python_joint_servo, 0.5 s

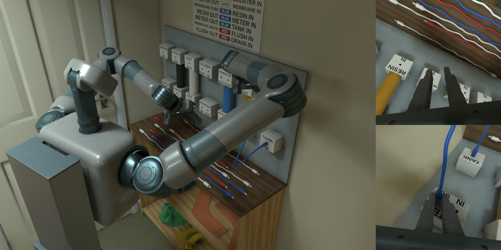R joints 132 39 -117 107 -104 91 -112, 684 -336 440, 54 -46 -71, 26 89 -38, 14. L joints 107 20 -102 125 -124 79 -48, 606 -14 277, 67 -16 -72, -19 91 -37, 25. Torso joints 708. Base. Camera -458 -746 1042, 69 50 -52, 58 -81 -2
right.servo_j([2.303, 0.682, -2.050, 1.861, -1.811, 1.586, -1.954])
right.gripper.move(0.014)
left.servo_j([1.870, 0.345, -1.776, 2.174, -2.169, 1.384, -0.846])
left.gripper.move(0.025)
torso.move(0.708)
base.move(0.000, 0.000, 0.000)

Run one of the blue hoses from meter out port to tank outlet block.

right.servo_j([2.302, 0.686, -2.055, 1.859, -1.822, 1.570, -1.959])
right.gripper.move(0.000)
left.servo_j([1.867, 0.345, -1.778, 2.168, -2.170, 1.380, -0.850])
